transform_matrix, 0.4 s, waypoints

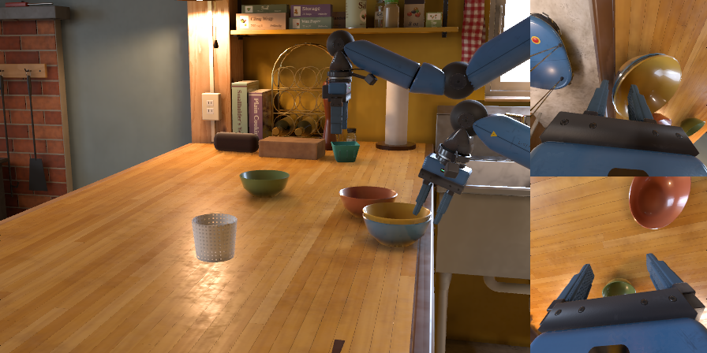R 684 -216 1144, 0 0 -100, 1 100 0, 94. L 438 138 1007, 32 -9 -94, 93 -17 33, 36. Camera 443 1503 1368, 25 -95 -21, -97 -25 -1
right matrix: -1.000 0.008 0.001 0.684 0.008 1.000 0.002 -0.216 -0.001 0.002 -1.000 1.144; gripper: 0.094
left matrix: 0.190 0.927 0.324 0.438 0.981 -0.171 -0.087 0.138 -0.025 0.335 -0.942 1.007; gripper: 0.036

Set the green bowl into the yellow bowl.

right matrix: -0.972 0.223 0.072 0.710 0.228 0.972 0.056 -0.224 -0.057 0.071 -0.996 1.146; gripper: 0.057
left matrix: 0.113 0.927 0.359 0.425 0.993 -0.098 -0.059 0.166 -0.020 0.363 -0.932 1.063
